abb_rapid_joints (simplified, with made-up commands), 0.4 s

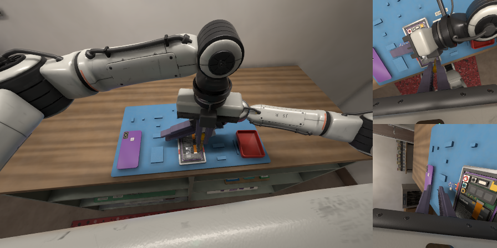R joints 56 46 -83 104 -60 30 -157, 415 27 56, 4 90 -43, -2 -43 -90, 20. L joints 86 -2 -81 97 86 -100 83, 341 -83 136, 0 0 -100, -25 -97 0, 10. Torso joints 401. Base. Head -8 54. Camera 142 -9 499, 58 -8 -81, -13 -99 0
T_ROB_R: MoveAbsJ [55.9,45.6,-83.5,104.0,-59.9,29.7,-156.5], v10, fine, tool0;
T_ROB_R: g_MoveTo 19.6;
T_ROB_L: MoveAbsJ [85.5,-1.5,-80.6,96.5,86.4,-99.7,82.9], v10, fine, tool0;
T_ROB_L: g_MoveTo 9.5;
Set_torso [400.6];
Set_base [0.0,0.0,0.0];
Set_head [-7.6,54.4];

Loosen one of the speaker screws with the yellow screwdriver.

T_ROB_L: MoveAbsJ [84.8,-1.6,-80.0,96.7,85.7,-100.7,138.6], v10, fine, tool0;
T_ROB_L: g_MoveTo 0.0;
Set_head [-7.7,54.4];
